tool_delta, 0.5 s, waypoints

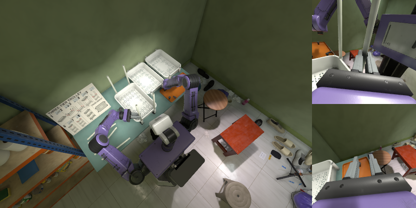R 243 1078 776, 81 34 48, 51 0 -86, 31. L -159 1043 401, 100 0 -4, -4 0 -100, 13. Base. Camera 1259, -2 90 44, 100 2 0

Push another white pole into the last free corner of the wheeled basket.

R500500500 L484498502500500500487 B500500500
